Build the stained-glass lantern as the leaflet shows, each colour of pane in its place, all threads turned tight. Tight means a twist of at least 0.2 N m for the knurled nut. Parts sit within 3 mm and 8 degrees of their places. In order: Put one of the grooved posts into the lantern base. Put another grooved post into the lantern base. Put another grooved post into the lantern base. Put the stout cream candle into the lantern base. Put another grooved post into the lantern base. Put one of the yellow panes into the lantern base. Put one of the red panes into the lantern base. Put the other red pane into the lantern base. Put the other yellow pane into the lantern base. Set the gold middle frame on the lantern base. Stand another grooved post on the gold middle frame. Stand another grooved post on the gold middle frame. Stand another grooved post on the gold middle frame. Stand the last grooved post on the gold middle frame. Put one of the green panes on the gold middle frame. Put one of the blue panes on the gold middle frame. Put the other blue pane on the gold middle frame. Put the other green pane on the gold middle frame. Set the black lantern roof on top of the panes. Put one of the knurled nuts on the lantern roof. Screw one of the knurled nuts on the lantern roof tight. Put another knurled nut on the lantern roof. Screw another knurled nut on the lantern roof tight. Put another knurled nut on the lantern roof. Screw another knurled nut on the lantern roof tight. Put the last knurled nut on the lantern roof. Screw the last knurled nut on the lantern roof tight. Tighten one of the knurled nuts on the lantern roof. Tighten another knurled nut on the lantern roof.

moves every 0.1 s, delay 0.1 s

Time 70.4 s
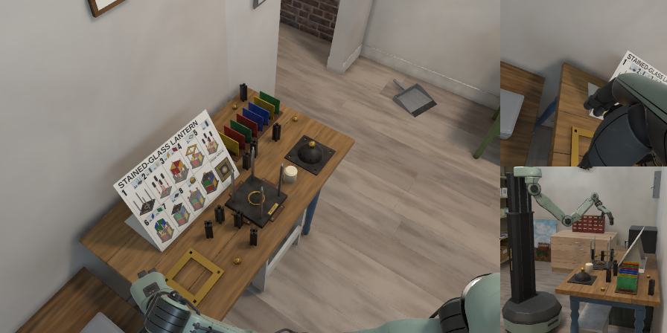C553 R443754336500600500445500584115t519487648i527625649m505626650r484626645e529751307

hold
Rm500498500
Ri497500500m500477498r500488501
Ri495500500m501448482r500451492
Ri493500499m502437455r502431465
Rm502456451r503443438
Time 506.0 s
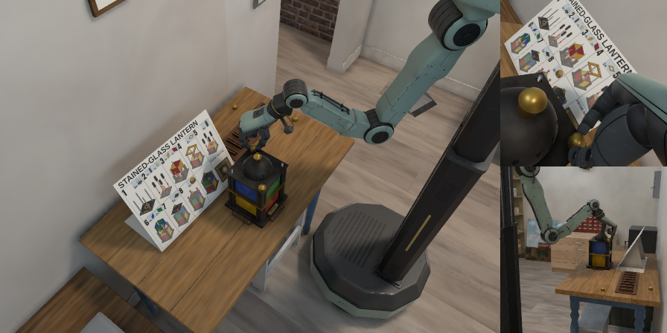C553 R505762479500600500400500509009t519536649i521574650m508554577r487551568e609749490

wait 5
Rt501509498i501491498m500500501r500500501
Rt500497500i500503500m500500502r500499502
Rt499495500i502504500m500500503r500499503
R500500500t493497500i506503500m500500503r500499503
Rt488502500i512498500m500500503
Rt485507500i514493500m500500503r500500502
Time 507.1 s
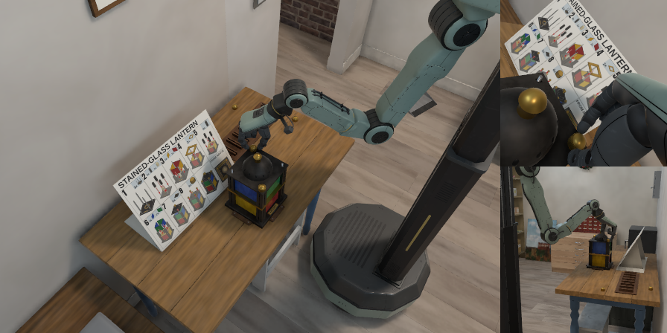C553 R505762479500600500400500509015t517532649i524578650m508554579r487550570e609749490

Rt489509500i510491500
Rt497510500i502491499m500500502r500500502
Rt506512499i495489497
Rt511513498i493487496
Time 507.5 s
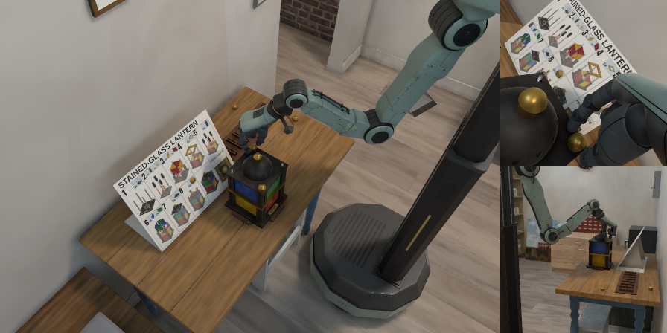C553 R505762479500600500400500509002t502541649i538569650m508554582r487550572e609749490

Rt512507499i494491497m500500501
Rr500500501
Rt512507499i494492496
Rt514507498i494492496
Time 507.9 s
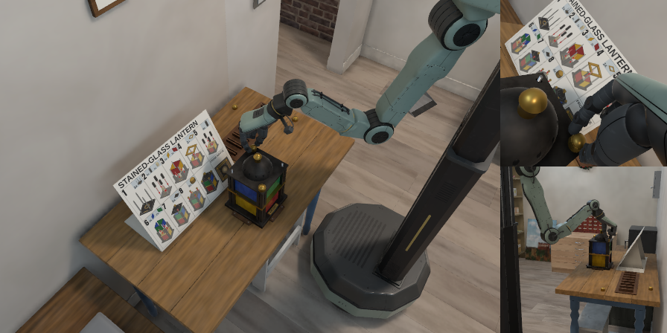C553 R505762479500600500400500509000t505543648i534568650m508554584r487550573e609749490

Rt515508498i494491496
Rt516509497i494490496
Rt516510497i494490496
Rt516511497i494489496
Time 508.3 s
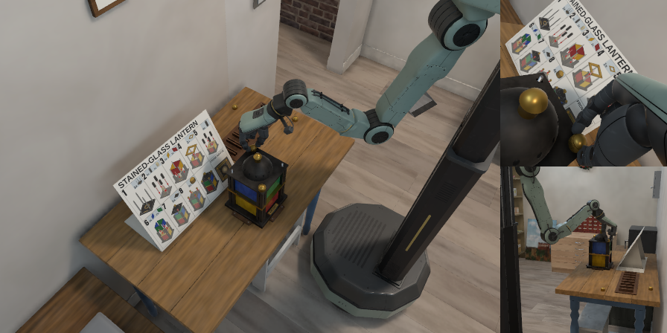C553 R505762479500600500400500509004t508540648i529571650m508554584r487550574e609749490

Rt515513497m500500501
Rt510498501i497502500
Rt509495500i499505500
Rt507494500i499506500
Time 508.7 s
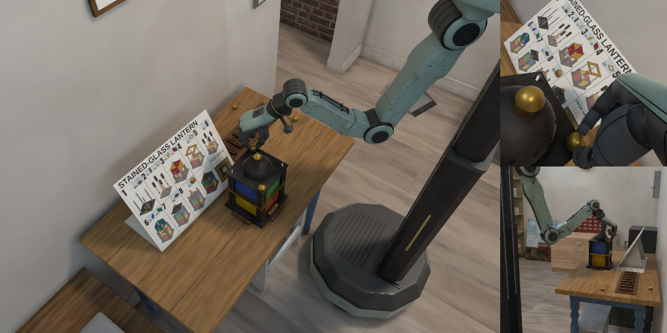C553 R505762480500600500400500509007t514538648i521574650m508554584r487550574e609749490

Rt499497500i503503500
Rt489500500i509500500
Rt484505500i515495500
Rt485509500i514492500
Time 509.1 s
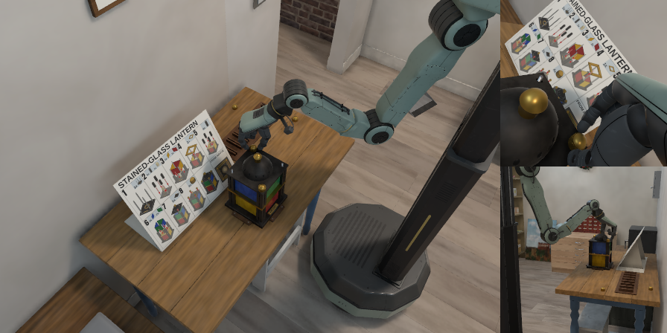C553 R505762479500600500400500509015t516532649i525578651m508554585r487550574e609749490

Rt493510500i507491499
Rt502511499i498489498
Rt510513499i493487497
Rt511512498i493488496
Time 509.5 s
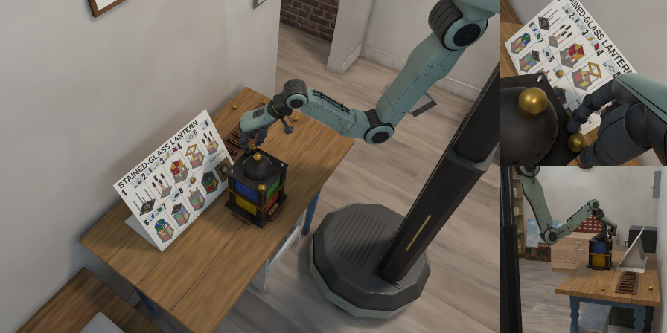C553 R505762479500600500400500509000t503543649i537568650m508554585r487550574e609749490

Rt512507500i495491497
Rt512507499i495492496
Rt513507498i494492496
Rt514507498i493492496
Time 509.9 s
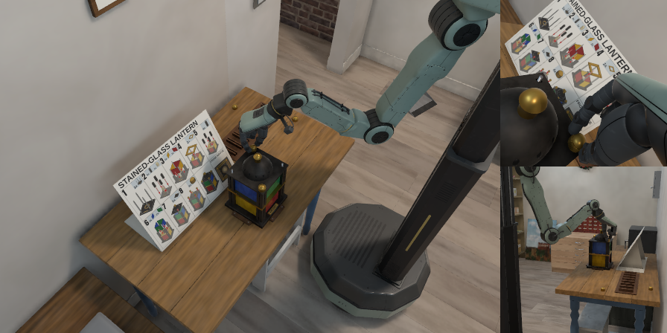C553 R505762479500600500400500509000t505543648i534568650m508554585r487550574e609749490

Rt516507498i493491496
Rt517508497i493491496
Rt518510497i494490496
Rt518512497
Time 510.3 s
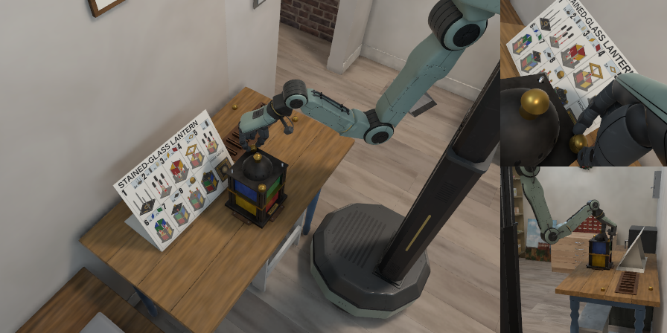C553 R505762478500600500400500508005t507539647i526571650m508554585r487550574e609749490

Ri498489496
Rt510508498i499492497
Rt509499500i499501499
Rt507493500i499506500
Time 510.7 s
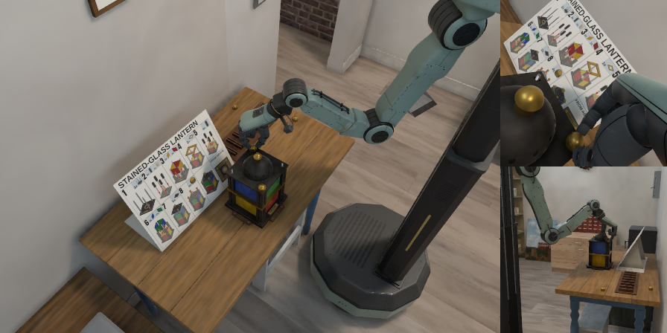C553 R505762480500600500400500509007t514538648i521573650m508554585r487550574e609749490

Rt506494501
hold
Rt499499500
Ri501501500
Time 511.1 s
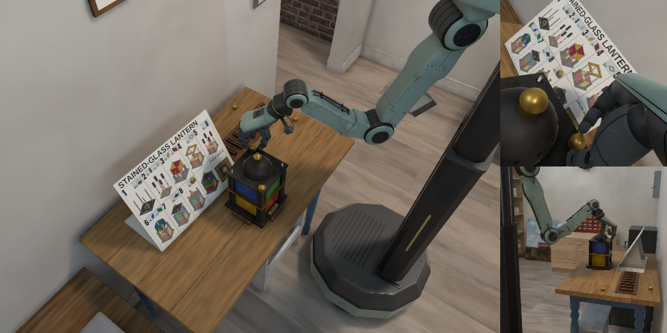C553 R505762479500600500400500509016t520531649i521579650m508554585r487550574e609749490

Rt500499500i500501500
Rt500500501i499501500m500500502r500499502
Rt500501500r500499505
Rm500500502r500499505
Rt500497500i500504500m500500502
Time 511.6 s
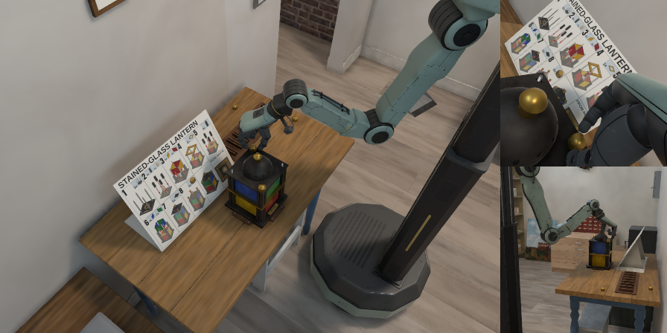C553 R505762479500600500400500509017t520531649i520580650m508554586r487549576e609749490

hold
Rm500499502
Ri499501500
hold
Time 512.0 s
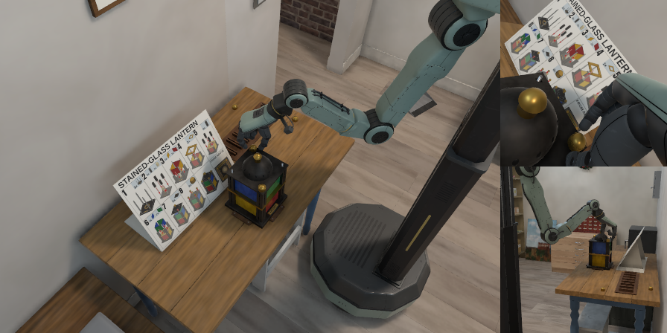C553 R505762479500600500400500509021t520529649i520584650m508553589r487549579e609749490

hold
R500494501t500498500i500502500
R501490504500498500500
R502493516499496500500
R503501530499495500500
R504511541500494500500
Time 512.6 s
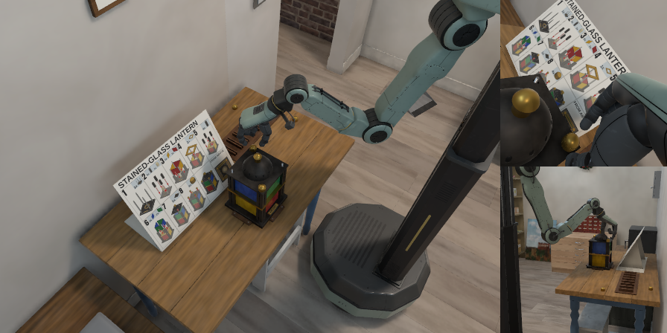C553 R505759482500600500400500506023t519527649i520586650m508553589r487549579e608748491

R505519547500493500500
R506523549500493500500
R508524548500494500500
R511523547500494500500
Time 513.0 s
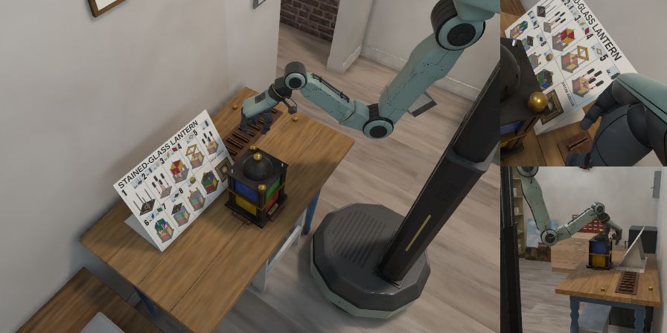C553 R507766502500600499400500495023t519527649i520586650m508553589r487549579e612750498

R513523547501494500500
R516523546501494500500
R519523545500493500500
R521522543500493500500
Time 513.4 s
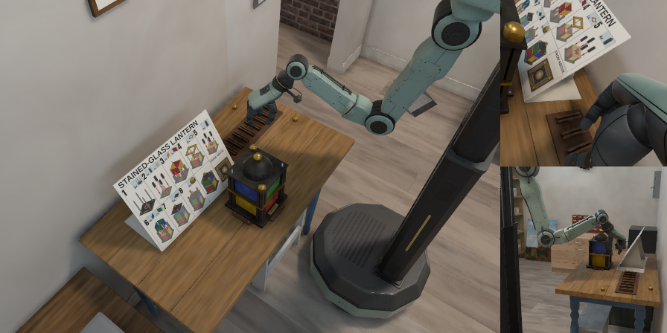C553 R513777523500600499401500485023t519527649i520586650m508553589r487549579e617750503

R523522542501494500500
R526522541501494500500
R528522540501494500500
R530521539500494499500
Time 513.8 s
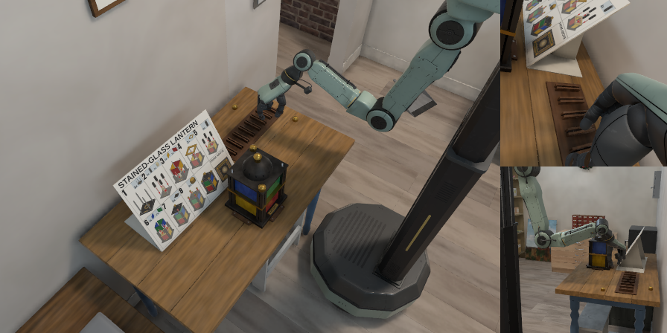C553 R523787542500600499403499475023t519527649i520586650m508553589r487549579e620751507

R532521537500493499500
R532520536501494499500
R531519533501494499500
R527516528500495500500
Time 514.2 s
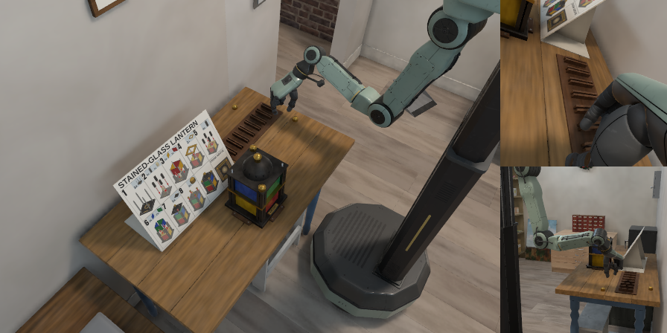C553 R537796559500600499406500466024t519527649i520586650m508553589r487549579e622750512

R521513522500496499500
R514508516501497499500
R508505510
R504502503
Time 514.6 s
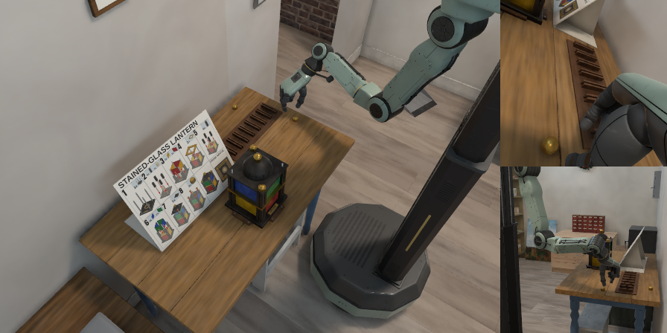C553 R547802569500600499409499459024t519527649i520586650m508553589r487549579e623749517

hold
R500500500
hold
R500500500
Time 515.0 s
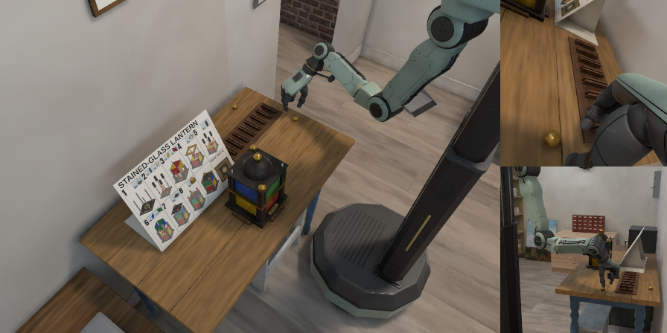C553 R548803570500600500409500459024t519527649i520586650m508553589r487549579e623749517

R501502497
R503505493
R504509489
R505512486
R505514488
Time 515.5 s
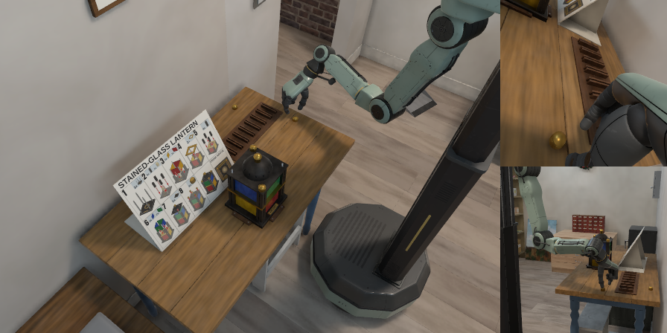C553 R549805567500600500409500459024t519527649i520586650m508553589r487549579e624750515

R503515492500499500500
R501512496
R501508498
hold
